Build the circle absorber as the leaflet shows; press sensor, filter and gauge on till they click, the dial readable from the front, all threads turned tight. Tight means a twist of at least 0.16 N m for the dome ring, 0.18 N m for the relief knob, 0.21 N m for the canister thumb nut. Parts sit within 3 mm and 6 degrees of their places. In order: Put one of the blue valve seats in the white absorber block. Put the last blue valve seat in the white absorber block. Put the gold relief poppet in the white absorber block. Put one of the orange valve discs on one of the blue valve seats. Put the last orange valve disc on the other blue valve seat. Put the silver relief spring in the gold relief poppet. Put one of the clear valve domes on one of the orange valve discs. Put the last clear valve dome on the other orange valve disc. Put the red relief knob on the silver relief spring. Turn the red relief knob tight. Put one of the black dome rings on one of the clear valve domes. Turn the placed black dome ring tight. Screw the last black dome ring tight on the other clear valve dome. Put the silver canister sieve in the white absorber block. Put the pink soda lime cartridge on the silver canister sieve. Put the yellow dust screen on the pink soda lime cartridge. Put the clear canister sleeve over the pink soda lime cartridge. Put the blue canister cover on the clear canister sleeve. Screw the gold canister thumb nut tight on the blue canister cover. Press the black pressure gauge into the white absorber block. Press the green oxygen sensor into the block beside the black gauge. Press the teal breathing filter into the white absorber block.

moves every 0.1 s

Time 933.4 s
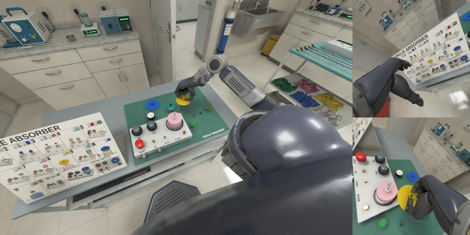C555 R505614355493599485410500543005t518532606i518561608m506544567r490541559l478541553e591589309 L381582245500600500550500413096t515512623i521394624m504394625r487393622l472396602e388594178 E470554

R466497457e495503504
R473501465500498501500e494504504
R484506479
R493509491
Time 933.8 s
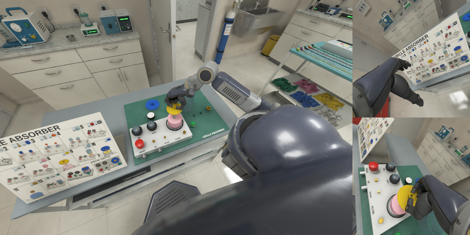C555 R495615343493599485409500541005t518532606i518561608m506544567r490541559l478541553e589591310 L381582245500600500550500413096t515512623i521394624m504394625r487393622l472396602e388593178 E470554

R498507497
R501504499
hold
hold
hold
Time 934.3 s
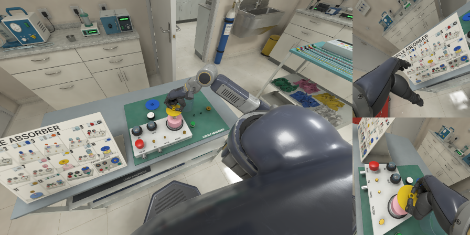C555 R495617342493599485409500541005t518532606i518561608m506544567r490541559l478541553e589593309 L381582245500600500550500413096t515512623i521394624m504394625r487393622l472396602e388593178 E470554

R501501500499500500500
R502503500
R502504499
R502503499
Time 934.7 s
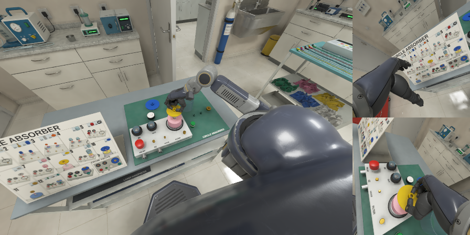C555 R495618342493598484409500541005t518532606i518561608m506544567r490541559l478541553e589593308 L381582245500600500550500413096t515512623i521394624m504394625r487393622l472396602e388593178 E470554

R501502499
R501502499
hold
hold
Ri501496498
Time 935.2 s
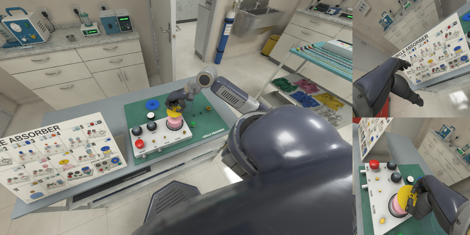C555 R496619342493598484409500541005t518532606i518561608m506544567r490541559l478541553e589594308 L381582245500600500550500413096t515512623i521394624m504394625r487393622l472396602e388593178 E470554

hold
R500500500
R500505500
R501511499
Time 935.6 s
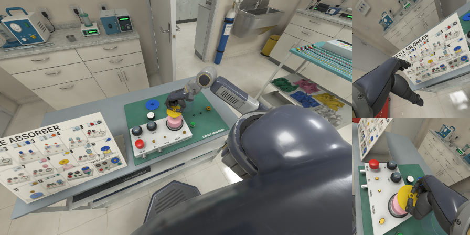C555 R495620343493598484409500541005t518532606i518561608m506544567r490541559l478541553e588594308 L381582245500600500550500413096t515512623i521394624m504394625r487393622l472396602e388593178 E470554

R501518499
R501523499
R501520499
R501513499
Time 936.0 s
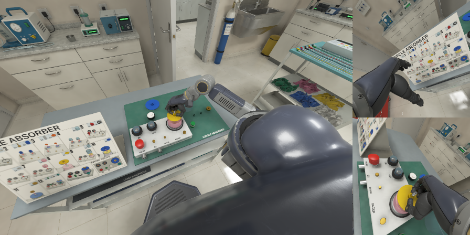C555 R496629342493598484409500541005t518532606i518561608m506544567r490541559l478541553e588599304 L381582245500600500550500413096t515512623i521394624m504394625r487393622l472396602e388593178 E470554

hold
R500501499
hold
hold
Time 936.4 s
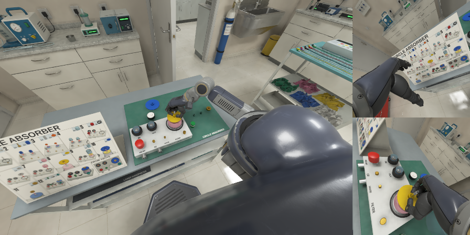C555 R495630342493598484409500541005t518532606i518561608m506544567r490541559l478541553e588600303 L381582245500600500550500413096t515512623i521394624m504394625r487393622l472396602e388593178 E470554

R501500500t499501500
Rt500501500i500499500
R501500499t500499500i500501500
Rt501498500i500502500
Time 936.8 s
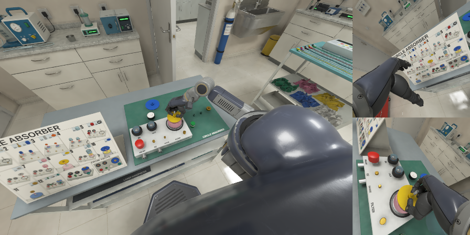C555 R496630343493598484409500541006t518532607i518561608m506544567r490541559l478541553e588600303 L381582245500600500550500413096t515512623i521394624m504394625r487393622l472396602e388593178 E470554

R500498499t500496500i500503500
R500497499t500495500i500504500e501494503
R501494499t499496500i499505500m500499503r500500502l500500502e501493504
R501492500m500499505r500500503
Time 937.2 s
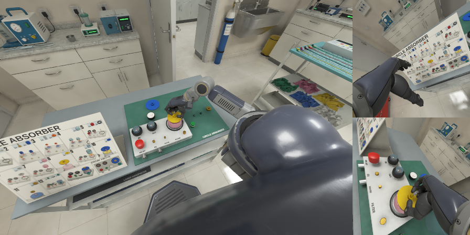C555 R496629342493598484409500541014t518526607i518566608m506544567r490541559l478541554e588599304 L381582245500600500550500413096t515512623i521394624m504394625r487393622l472396602e388594178 E470554

R501490501m500500505r500500504l501498503
R502488503500499500500t499497500i499504500m500500504l501498503
R504489506t498489502i498512501m500500503r500500502l501499503
R505492509500499500500t498484510i498519513r500500502
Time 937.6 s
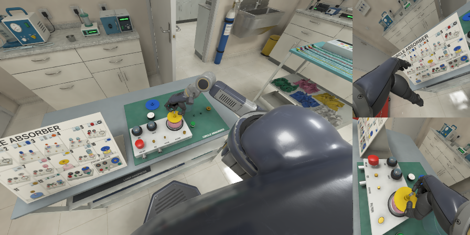C555 R496625344493598484408500540021t516522607i516572609m506543573r490541563l479539558e588597306 L381582245500600500550500413096t515512623i521394624m504394625r487393622l472396602e388594178 E470554

R507495513500498500500t499482516i499520517l500500502
R509497516500497500500t500474513i500520512r500500501
R510498518500497500500t501479506i500514503r500499501
R510500520500497500500t500488501i500511499
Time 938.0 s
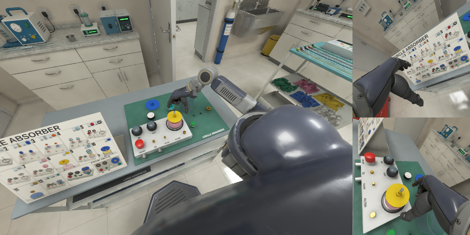C555 R500623351494598483407500537064t516493624i515600625m506543574r490541565l478539559e588595308 L381582245500600500550500413096t515512623i521394624m504394625r487393622l472396602e388594178 E470554

R511501522501497500500t499495499
R512501523501496500500
R512500523500496500500e497491510
R512500523500497500500
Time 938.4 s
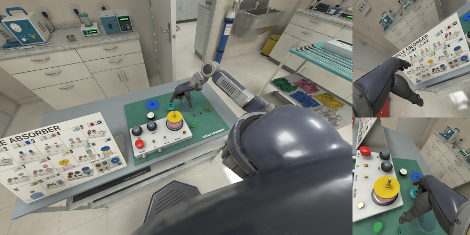C555 R505624361495598483405500531071t515488623i515604624m506543574r490540566l478539560e586592312 L381582245500600500550500413096t515512623i521394624m504394625r487393622l472396602e388594178 E470554

R512500523500497500500
R511500523500496500500
R511501522500497500500
R511501522501497500500
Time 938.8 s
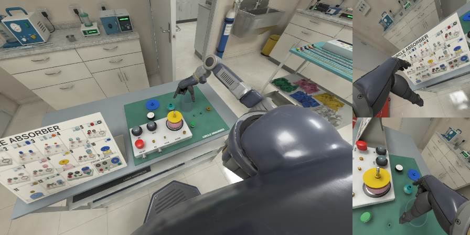C555 R510624372495598483404500527071t515488623i515604624m506543574r490540566l478539560e583590316 L381582245500600500550500413096t515512623i521394624m504394625r487393622l472396602e388594178 E470554

R511500520501497500500
R510501518500497500500
R508503515500498500500
R506505512501498500500
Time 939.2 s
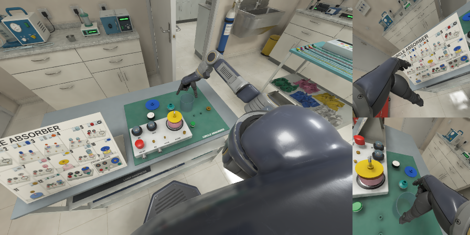C555 R514625380496598483403500523071t515488623i515604624m506543574r490540566l478539560e580588320 L381582245500600500550500413096t515512623i521394624m504394625r487393622l472396602e388594178 E470554

R505507509e496496505
R504509506500499499500
R502509503
R501508500
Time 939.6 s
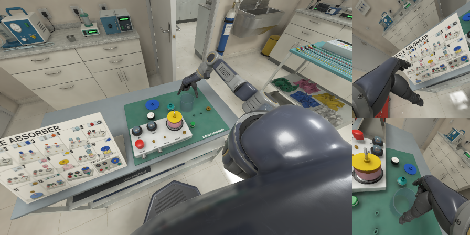C555 R515629383497598483402501521071t515488623i515604624m506543574r490540566l478539560e578587322 L381582245500600500550500413096t515512623i521394624m504394625r487393622l472396602e388594178 E470554

R501506500
R501503500
R500501499
hold
